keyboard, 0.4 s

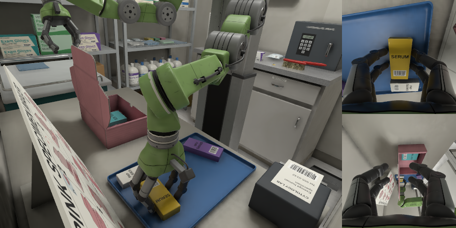R -370 150 765, 30 88 -38, 78 0 62, 44, tips 18 -30 146, 18 30 146, -18 30 147, -18 -31 146. L -4 379 332, 0 100 0, -83 0 -56, 49, tips 18 32 146, 18 -33 147, -18 -33 147, -18 33 147. Base. Camera 1279, 2 46 89, 100 -5 0

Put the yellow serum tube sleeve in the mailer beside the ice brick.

R> x1 L> x25 thumb 0 -19 -5 index 0 28 -8 middle 0 27 -8 ring 0 -27 -9
